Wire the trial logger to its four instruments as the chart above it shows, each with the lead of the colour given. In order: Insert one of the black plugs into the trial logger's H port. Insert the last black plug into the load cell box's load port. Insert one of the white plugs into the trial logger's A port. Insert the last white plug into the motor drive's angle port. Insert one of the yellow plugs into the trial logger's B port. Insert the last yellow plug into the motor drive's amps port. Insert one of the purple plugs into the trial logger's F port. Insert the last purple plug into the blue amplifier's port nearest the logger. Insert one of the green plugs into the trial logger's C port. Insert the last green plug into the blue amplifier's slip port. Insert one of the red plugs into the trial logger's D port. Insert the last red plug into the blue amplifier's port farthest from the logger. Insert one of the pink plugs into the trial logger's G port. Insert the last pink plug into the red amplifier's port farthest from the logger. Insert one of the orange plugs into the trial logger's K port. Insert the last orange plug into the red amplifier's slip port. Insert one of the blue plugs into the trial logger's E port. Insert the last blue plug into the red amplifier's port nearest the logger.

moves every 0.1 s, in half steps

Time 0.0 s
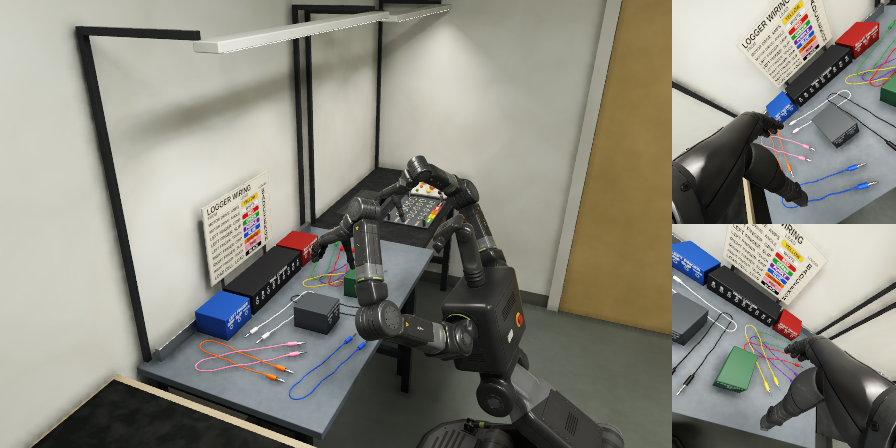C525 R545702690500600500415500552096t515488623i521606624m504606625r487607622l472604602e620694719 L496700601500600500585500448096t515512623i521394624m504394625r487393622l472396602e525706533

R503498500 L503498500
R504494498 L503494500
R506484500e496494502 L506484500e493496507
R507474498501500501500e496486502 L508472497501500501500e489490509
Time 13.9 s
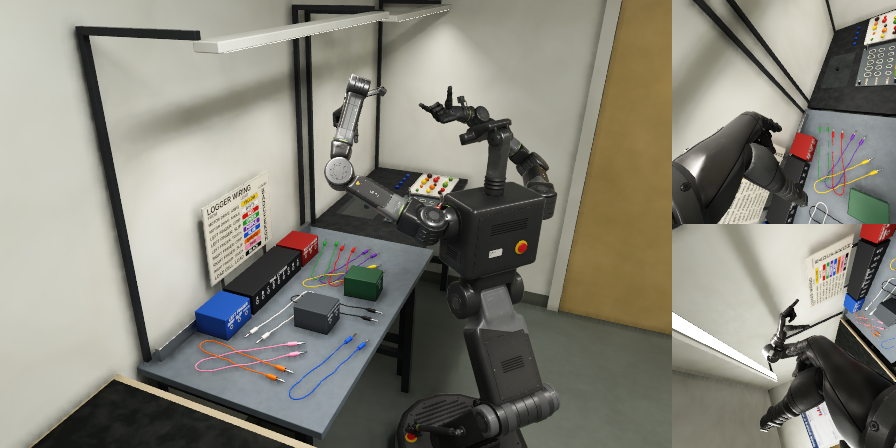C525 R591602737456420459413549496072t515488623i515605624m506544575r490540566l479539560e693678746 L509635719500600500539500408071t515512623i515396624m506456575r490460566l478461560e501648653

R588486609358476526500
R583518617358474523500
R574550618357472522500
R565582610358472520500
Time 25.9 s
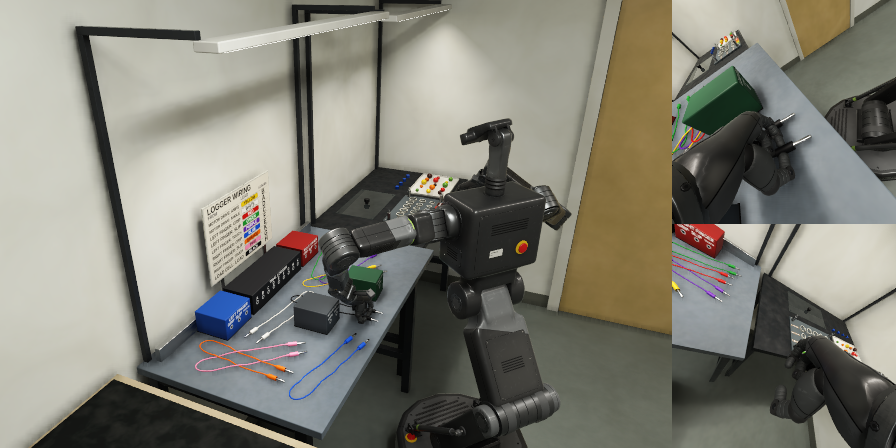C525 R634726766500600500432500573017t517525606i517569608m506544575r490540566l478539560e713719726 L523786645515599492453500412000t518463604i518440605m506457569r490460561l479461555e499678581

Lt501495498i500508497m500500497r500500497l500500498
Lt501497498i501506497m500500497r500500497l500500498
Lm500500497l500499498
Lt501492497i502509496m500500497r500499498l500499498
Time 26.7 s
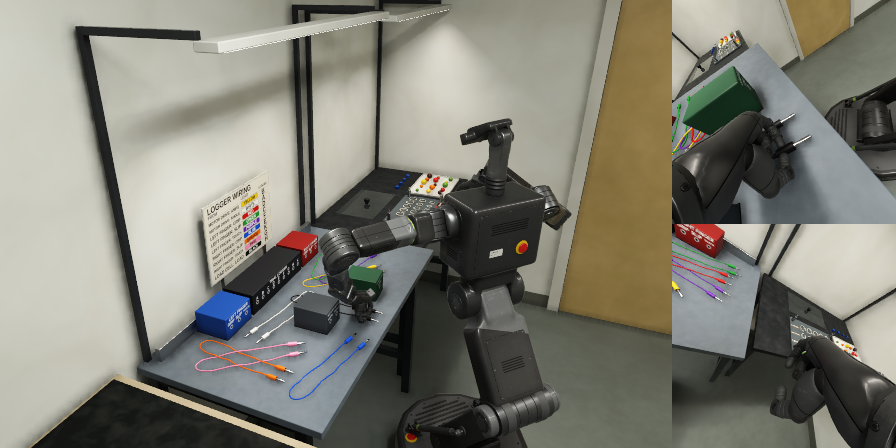C525 R634726766500600500432500573017t517525606i517569608m506544575r490540566l478539560e713719726 L523785644515599492453500412000t518464605i519441606m506456563r490459557l478459551e499678581

L499488501499500501500
L499474507497496500500i502510495m500499499r500498499
L495460514496490502500
L490442529490478502500
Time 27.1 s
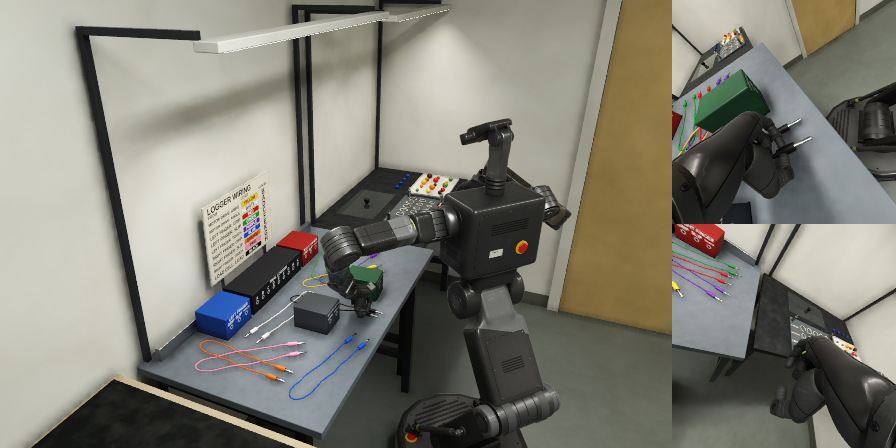C525 R634726766500600500432500573017t517525606i517569608m506544575r490540566l478539560e713719726 L522780646515598490457498410001t518464605i519441607m506455562r490457556l478459551e500676579

L484428542486468504500
L480422552482460502500
L478426558480454501500
L474428562479448500500t501490496i501511494
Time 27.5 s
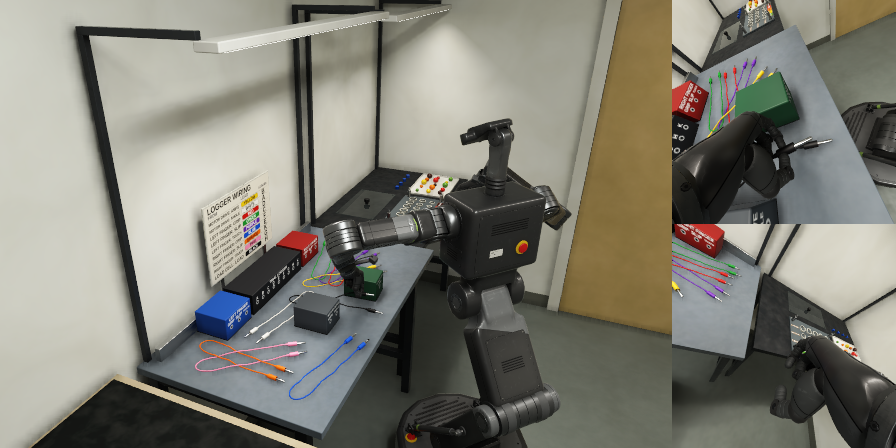C525 R634726766500600500432500573017t517525606i517569608m506544575r490540566l478539560e713719726 L518764656517597483484485402001t518464605i519441607m506455562r490457556l478459551e501670578

L469430564479442500500t502488494i502513492
L467440564480438498500t502485492i503515490
L466456561486434498500t503483491i504517489
L466474553489434498500t502481489i504519487
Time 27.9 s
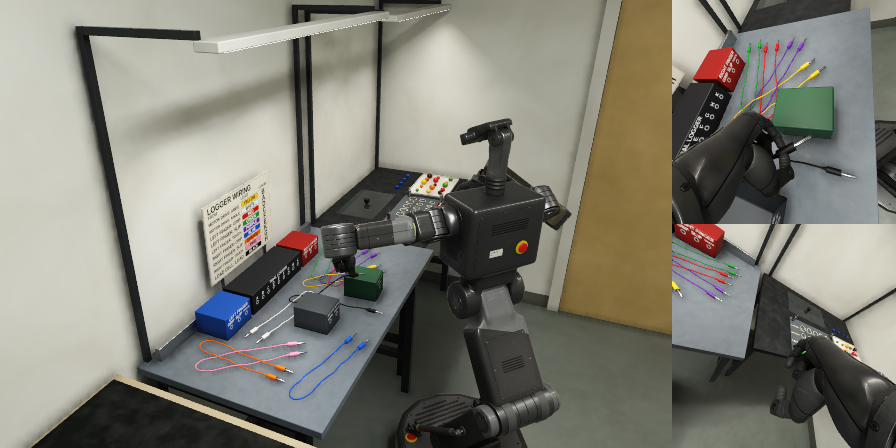C525 R634726766500600500432500573017t517525606i517569608m506544575r490540566l478539560e713719726 L511754668526594480527473407001t518464605i518441607m506455562r490457556l478459551e499672582

L466492547493434499500t503479487i505520485
L465500544494434500500
L465504544494434500500
L464504543493434499500
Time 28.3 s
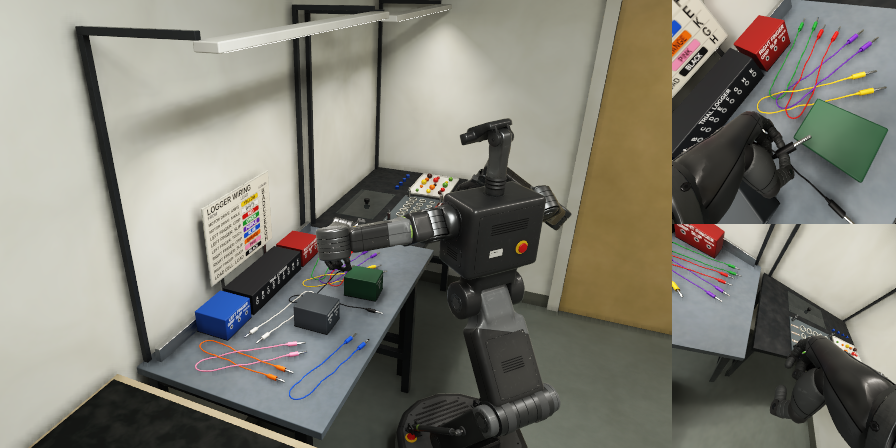C525 R634726766500600500432500573017t517525606i517569608m506544575r490540566l478539560e713719726 L504754678534594490565469430000t518463605i518441607m506455562r490457556l478459551e495677589

L465504541494434497500t503481489i505519486
L465506541496434499500
L467506543496434499500
L467508543497434497500t502481488
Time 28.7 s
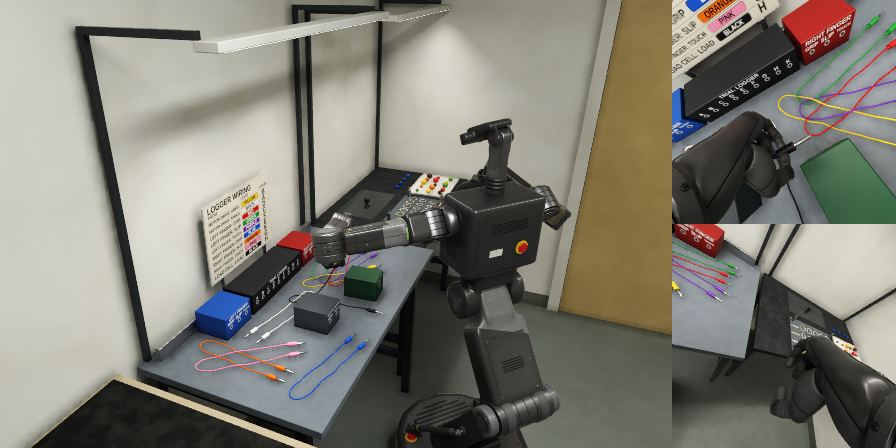C525 R634726766500600500432500573017t517525606i517569608m506544575r490540566l478539560e713719726 L497755687537593504588466468000t518463605i518441607m506455562r490457556l478459551e491685598

L470514540497434497500t503480487i505520484
L468520538499434499500
L469524537500434500500
L468530536501432501500
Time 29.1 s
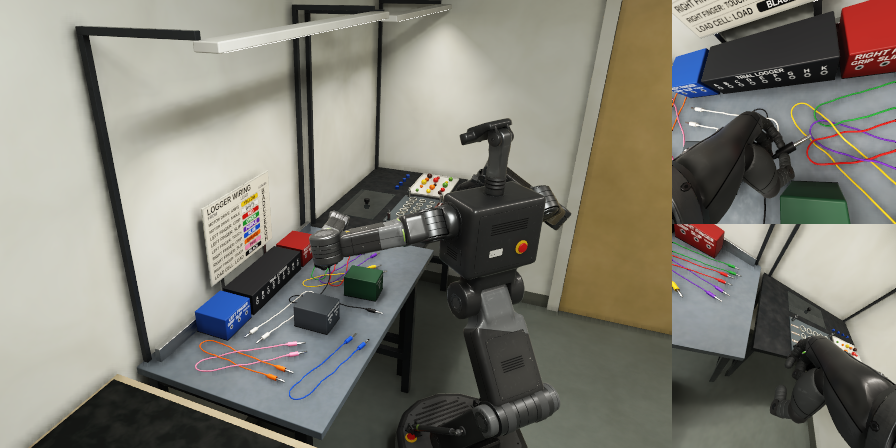C525 R634726767500600500432500573017t517525606i517569608m506544575r490540566l478539560e713719726 L490760695533592520593464512000t518463605i518441607m506455562r490457556l478459551e489692609

L469532537500434503500
L469532537500434503500
L471532536500434503500
L471532536501434501500e509532565
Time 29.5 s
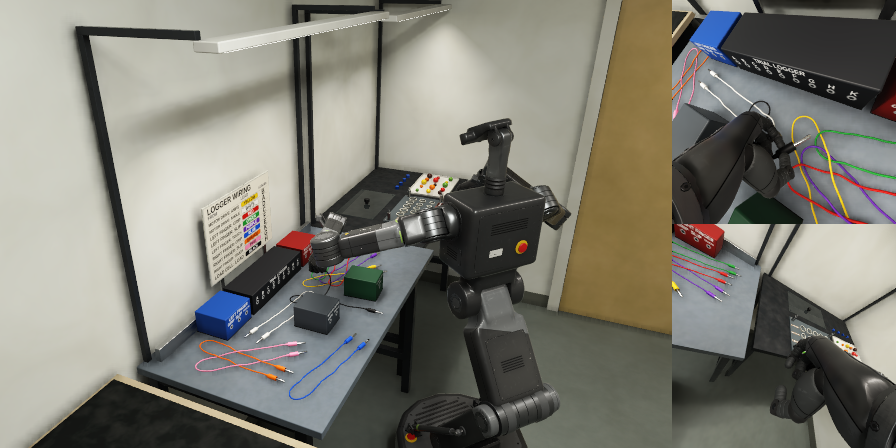C525 R634726767500600500432500573017t517525606i517569608m506544575r490540566l478539560e713719726 L482767703519593533578465552000t518463605i518441607m506455562r490457556l478459551e490700622

L471532536501432501500e512532570
L471530536500436503500e515528567
L473526530499444501500
L479520524499454501500
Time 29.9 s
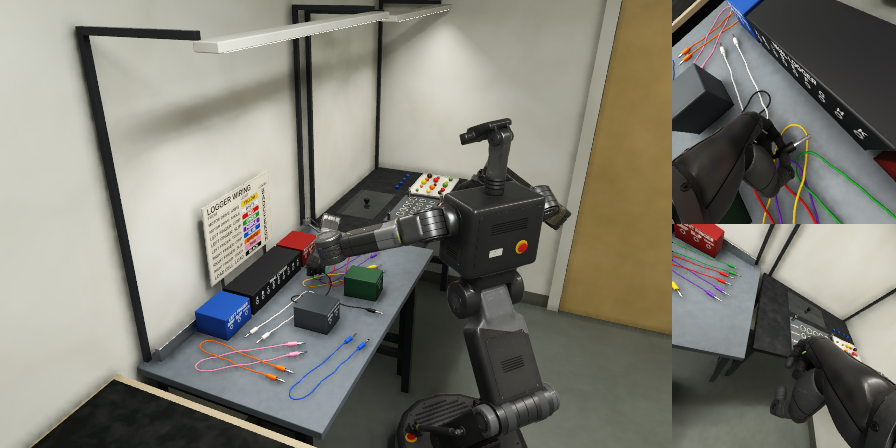C525 R634726767500600500432500573017t517525606i517569608m506544575r490540566l478539560e713719726 L476773710503593537549466580000t518463605i518441607m506455562r490457556l478459551e493706635

L487514515500468503500
L493506510500482503500t502481489i505520485
L497500503501492501500t501485492i504516488r500499499l500499499
Lt501490495i503513491m500499499
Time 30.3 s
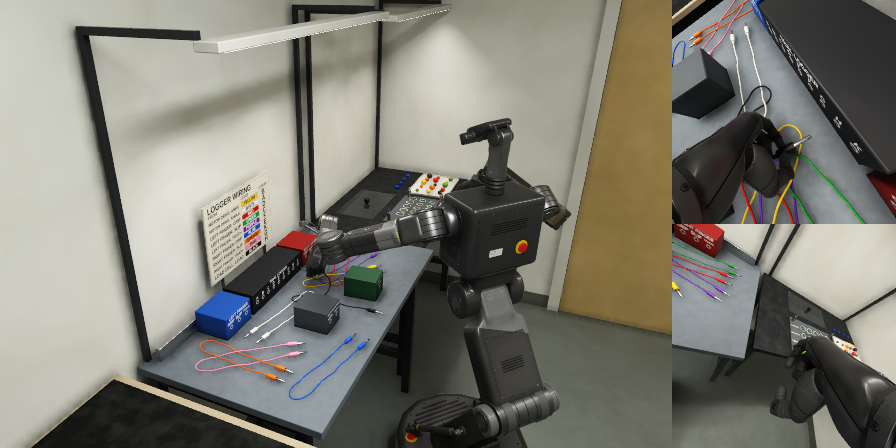C525 R634726767500600500432500573017t517525606i517569608m506544575r490540566l478539560e713719726 L474775712498593537539466586001t518463605i518441607m506455562r490457555l478458550e495708641

Lt500493497i502510493m500500499
hold
Lm500501501l500500501
hold
